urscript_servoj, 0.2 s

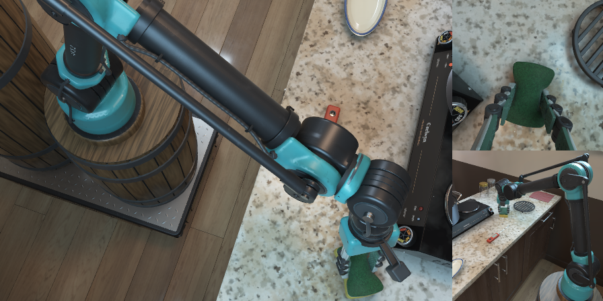R joints 12 21 117 -14 74 -130, 863 -242 26, 21 -28 -94, -86 -51 -4, 42. Camera 649 -373 905, -10 29 -95, 95 32 0
servoj([0.2120, 0.3681, 2.0434, -0.2443, 1.3000, -2.2766])
rq_move(162)

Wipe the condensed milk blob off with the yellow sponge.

servoj([0.1952, 0.3439, 2.0110, -0.2393, 1.3047, -2.2600])
rq_move(167)
